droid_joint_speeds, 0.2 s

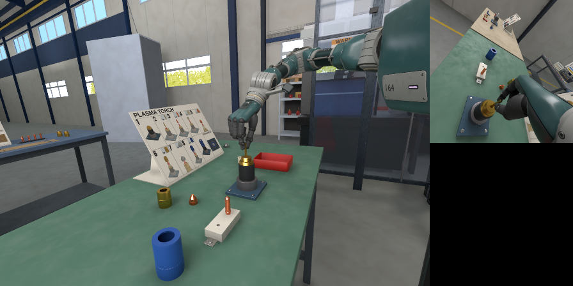R joints 101 63 -115 127 72 -34 19, 445 -86 1011, 4 8 -100, 60 80 9, 0, tips 16 38 124, 16 57 126, 6 44 70, -10 41 62, -22 40 56. Torso joints 758. Base. Camera 395 530 1176, 22 -94 -24, -97 -21 -6

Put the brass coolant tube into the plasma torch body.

[-0.03, -0.01, 0.00, -0.02, -0.04, 0.02, 0.02, 1.00, 0.000, 0.000, 0.000, 0.000, 0.000, 0.000, 0.000, 0.000, 0.000, 0.000, 0.000, 0.000, 0.000, 0.000, 0.000, 0.000, 0.000, 0.000, 0.00]
